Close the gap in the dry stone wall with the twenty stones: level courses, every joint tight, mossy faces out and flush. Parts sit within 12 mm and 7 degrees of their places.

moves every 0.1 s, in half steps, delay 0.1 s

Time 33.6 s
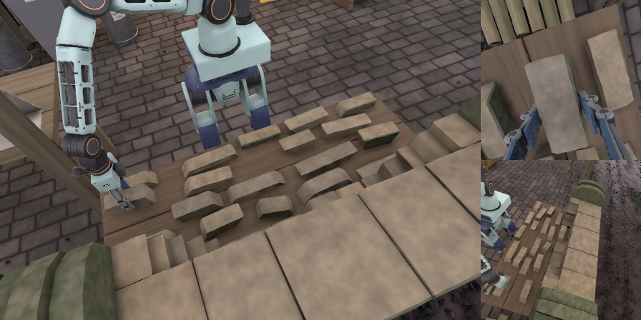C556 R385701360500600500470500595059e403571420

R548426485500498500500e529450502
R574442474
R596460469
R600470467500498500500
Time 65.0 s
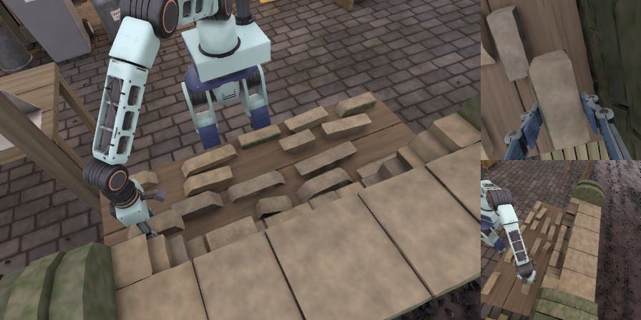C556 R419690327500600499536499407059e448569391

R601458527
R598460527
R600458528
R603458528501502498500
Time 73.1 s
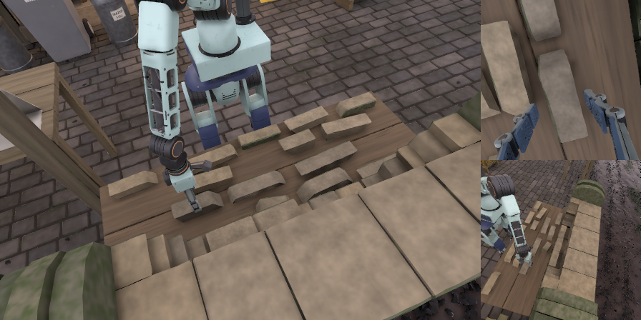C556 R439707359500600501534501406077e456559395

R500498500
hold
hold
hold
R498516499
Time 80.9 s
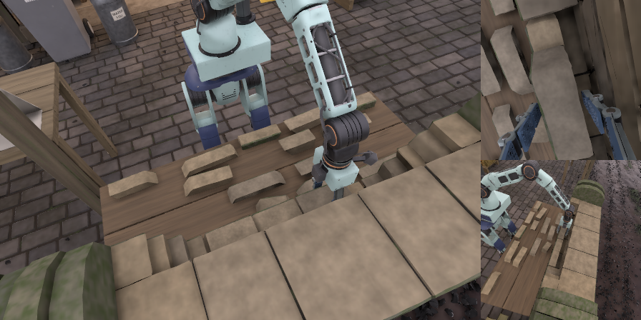C556 R541682339500600500533500406071e515562406

hold
hold
hold
R500474500
R500448503
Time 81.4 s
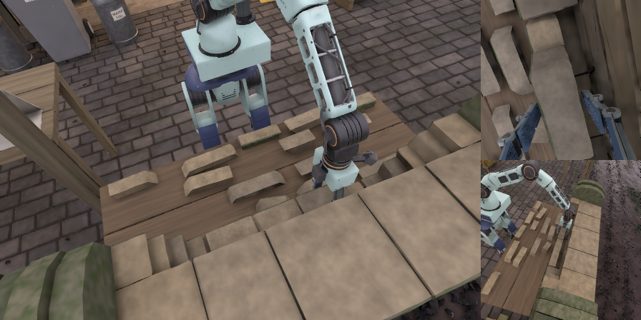C556 R541682339500600500533500406071e515562406

R495434516
R487438536
R479464565
R477498589
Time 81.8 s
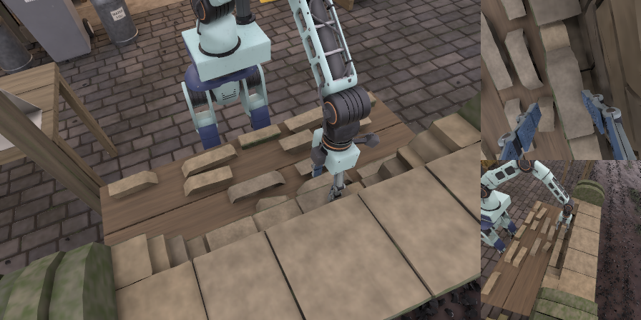C556 R539669344500600500533500406071e512552412

R483526599
R489540601
R494548597
R500554597500498500500
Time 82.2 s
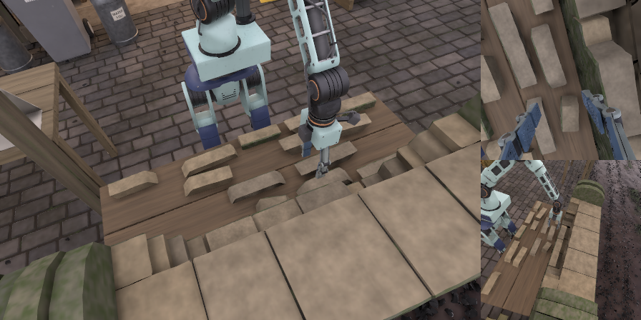C556 R535675366500600500533500406071e511542421

R501554592
R501556595
R501554595503498500500
R500556597
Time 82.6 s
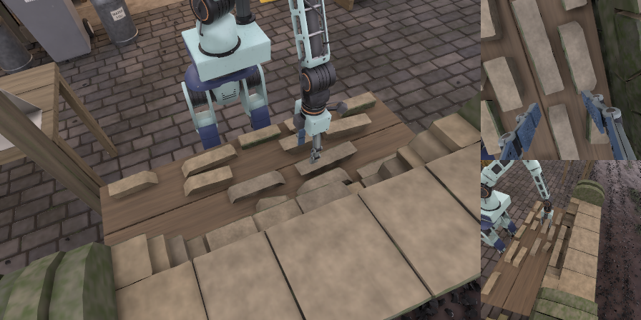C556 R535687386500600499534499406071e515541426

R499554594
R500556597
R501554595
R500550587
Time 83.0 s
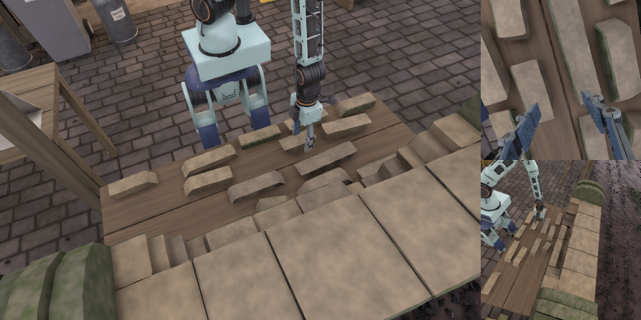C556 R535699407500600500535500406071e520544428

R501540570
R500528551
R500514526
R499504507
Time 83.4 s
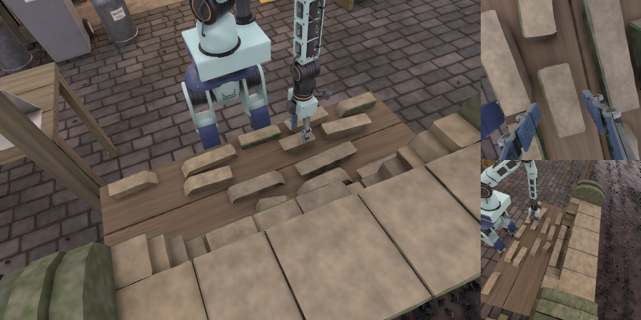C556 R535706421500600500535500406071e526549429

hold
hold
R501500498500498500500
R501502498
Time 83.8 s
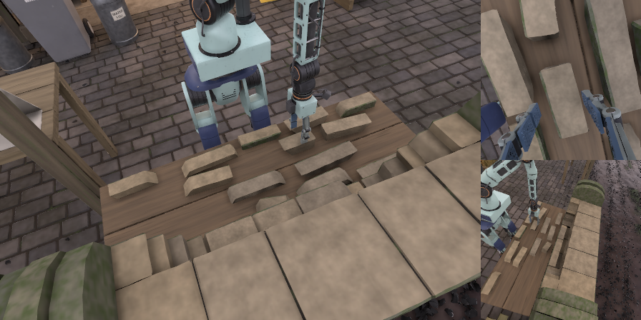C556 R535706421500600500535500406071e526549428

R499516502
R499532502
R499540502
R502540501
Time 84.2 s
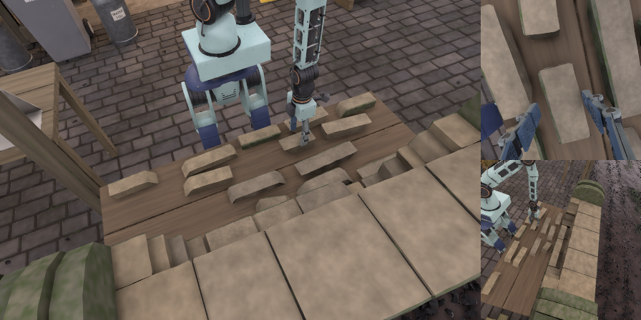C556 R534711421500600500536500407071e528553426

R502536501
R500528500
R497516500
hold
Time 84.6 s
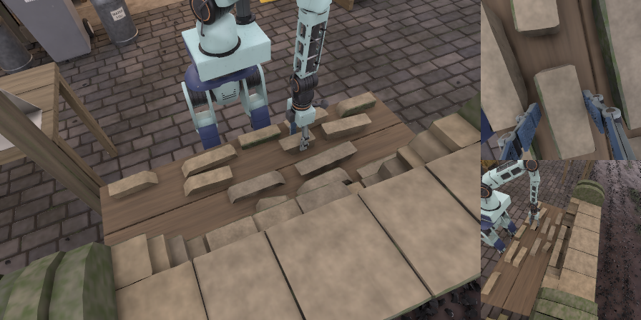C556 R535718421500600500536500407071e530560422

hold
R500500503500500500474
hold
hold
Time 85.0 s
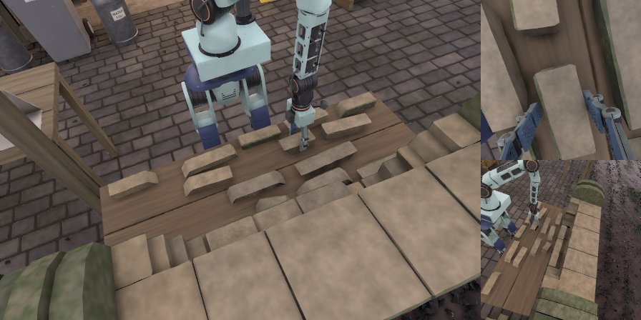C556 R534718421500600500536500407071e530560421

R500500500
hold
hold
R498500506503500500500
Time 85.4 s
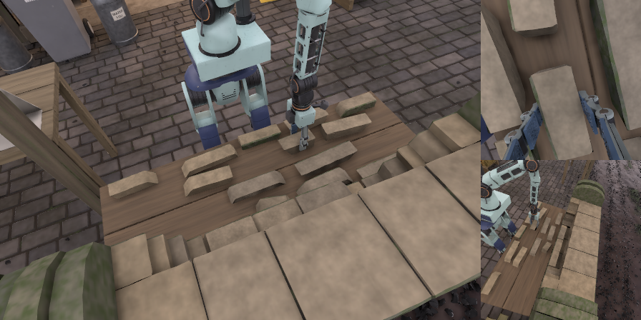C556 R535718421500600499536499407059e530560421

hold
hold
hold
R499476504
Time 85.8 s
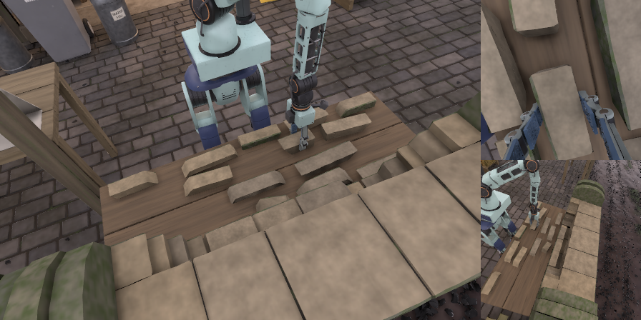C556 R535718421501600500536499407059e530560421

R498450503502500501500
R501424496
R502406494
R508404483
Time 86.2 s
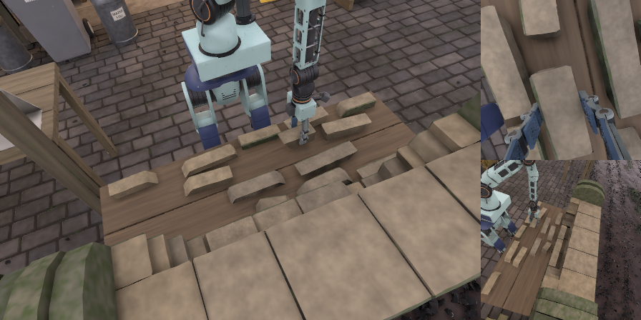C556 R534707421500600501536501407059e527552426

R517412465e469444552
R527428440e475466531
R535442421e484484513
R540448414e493498502
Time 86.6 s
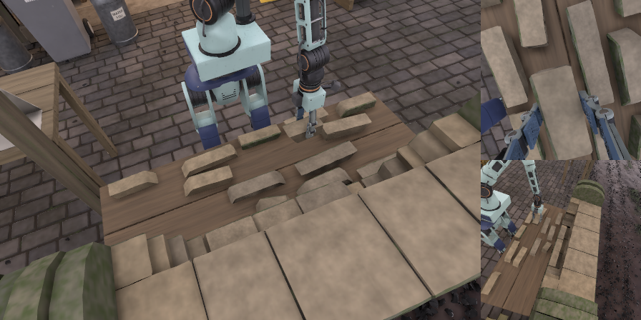C556 R539691412500600501536501407059e520539436

R540448411e495500496
R540450414e497504490
R537452415497502500500e501508486
R538450417
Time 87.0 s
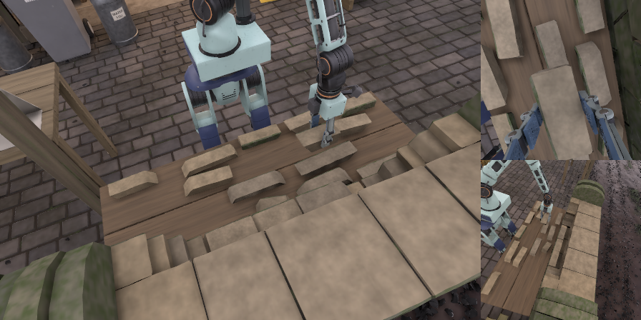C556 R548681393500600501535501406059e520539435

R539448416
R538450417
R538450413
R539454416
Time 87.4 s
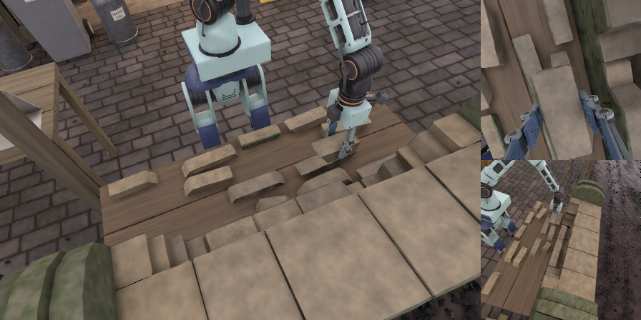C556 R556671375499600501535501406059e521542431

R539456416
R538462417
R533472419497502498500
R528482433
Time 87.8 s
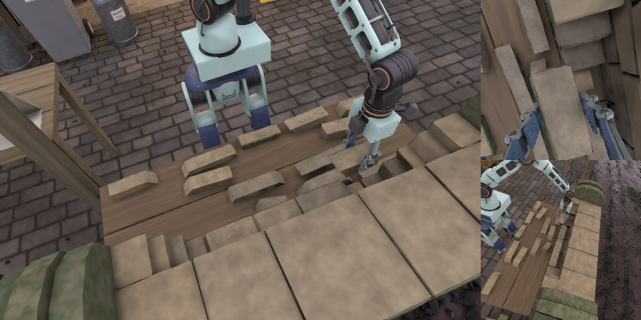C556 R564664357499600501535502406059e523551423

R520490449
R510492475
hold
hold
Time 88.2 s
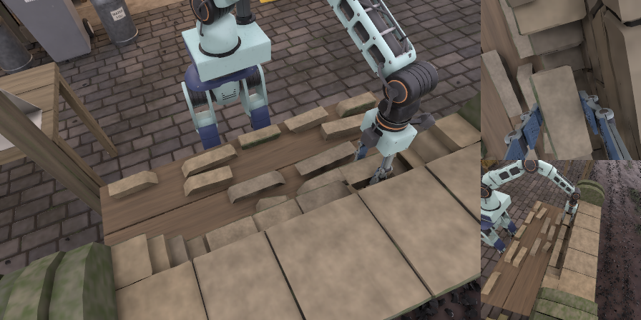C556 R568663348500600500534501406059e525559417

hold
hold
hold
R500490500
hold
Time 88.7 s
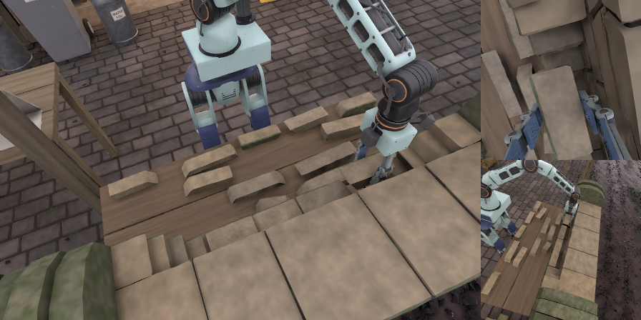C556 R568663348500600500534500406059e525559417

R500490500
hold
hold
hold
R505512504
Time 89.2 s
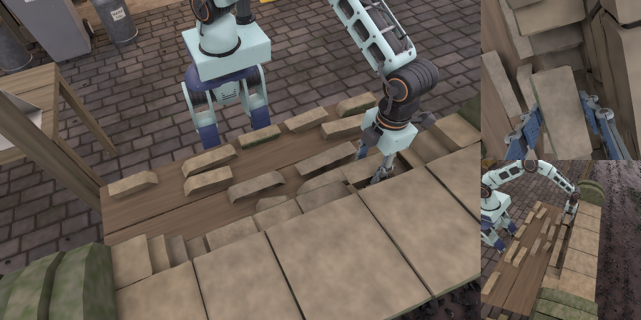C556 R568662348500600500534500406059e525559417

R509532505
R514548508
R515550507
R515546507
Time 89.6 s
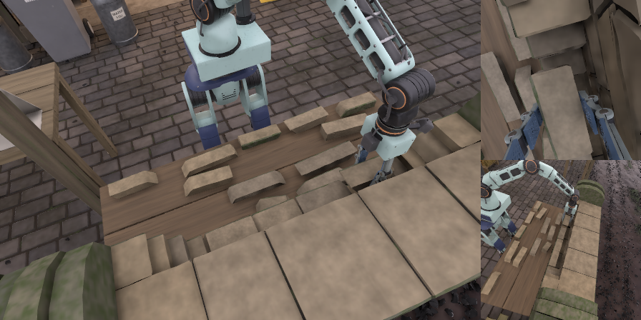C556 R570669349500600500534500406059e527562416

R511538506
R509526505
R508518503
R506510502
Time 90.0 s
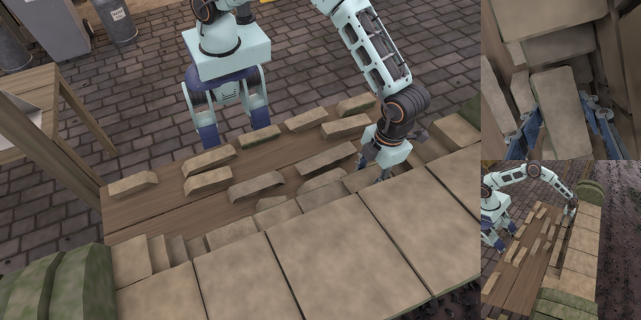C556 R573679350500600500534500406059e529568415

R502508501500500500512
hold
hold
R499502502
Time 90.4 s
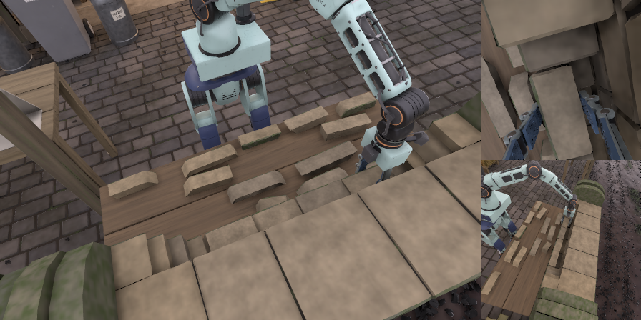C556 R573681350500600500534500406065e530570414

hold
hold
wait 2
R499502502
hold
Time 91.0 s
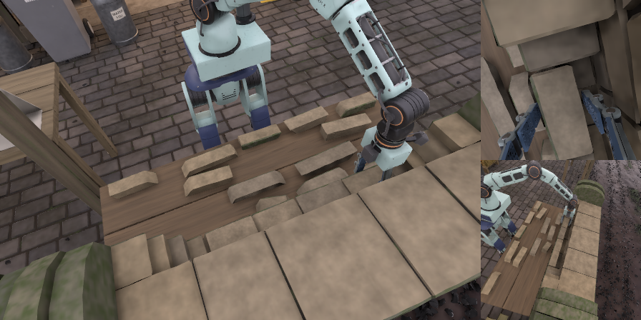C556 R573682350500600500534500406071e530570414

R500502500
hold
hold
R500476500
R499450502
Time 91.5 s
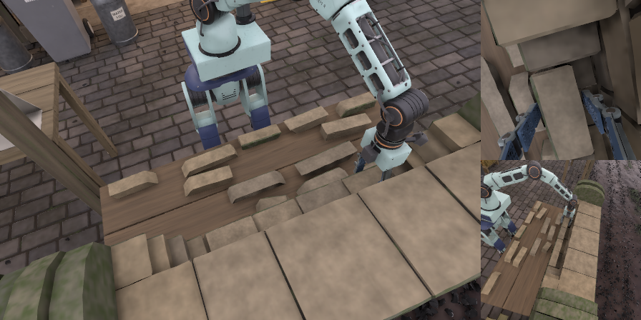C556 R573682350500600500534500406071e530570414

R487434510
R473436522
R448456540
R427486557502500501506
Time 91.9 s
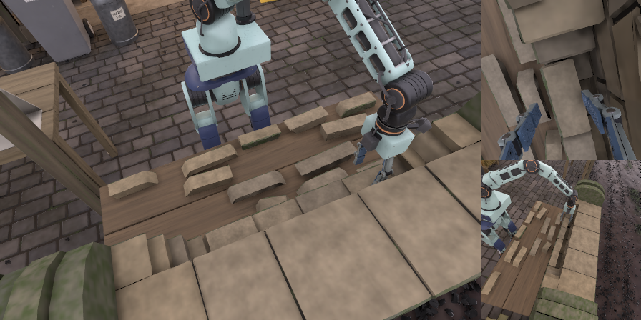C556 R570670353500600500534500406071e527560418

R415504562
R411512557500502500500
R407524546502504501500
R405536532502506501500
